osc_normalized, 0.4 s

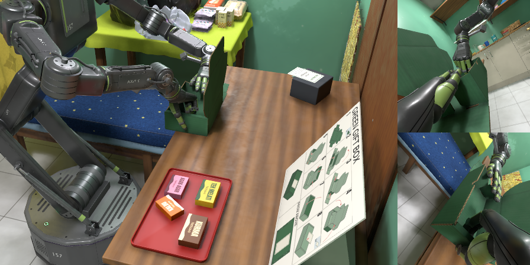R 519 -119 830, 34 -18 -93, 7 98 -16, 4, tips 16 37 123, 23 56 123, 6 56 123, -10 44 57, -21 41 52. L 501 95 801, 1 -61 -79, -24 77 -59, 28, tips 50 -105 74, 27 -144 97, 5 -154 102, -18 -145 97, -40 -122 86. Base. Camera 872 -1246 1615, -22 79 -57, 96 28 2

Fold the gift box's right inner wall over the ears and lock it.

[0.001, 0.000, 0.019, 0.157, -0.011, -0.004, 0.99, 0.002, 0.024, -0.016, -0.004, -0.018, -0.006, -0.001, -0.017, -0.006, -0.001, 0.001, -0.007, -0.003, 0.000, -0.006, 0.000, 0.000, 0.000, 0.000, 0.000, 0.000, 0.37, 0.000, 0.000, 0.000, 0.000, 0.000, 0.000, 0.000, 0.000, 0.000, 0.000, 0.000, 0.000, 0.000, 0.000, 0.000, 0.000, 0.000, 0.000]
